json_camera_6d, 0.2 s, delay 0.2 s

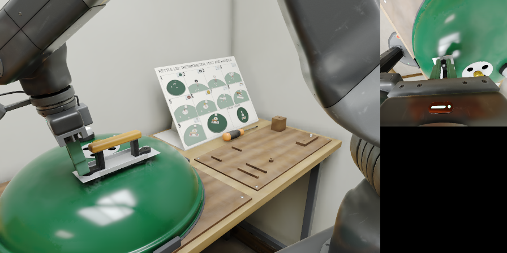R -209 75 527, 15 89 43, -56 -28 78, 14. Camera 410, -2 -93 -36
{"arm": {"position": [-0.209, 0.075, 0.527], "rotation": [-0.811, 0.365, -0.457, -0.565, -0.281, 0.776], "gripper": 0.014}}

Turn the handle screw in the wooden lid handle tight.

{"arm": {"position": [-0.202, 0.076, 0.524], "rotation": [-0.140, 0.502, -0.853, -0.989, -0.027, 0.146], "gripper": 0.014}}
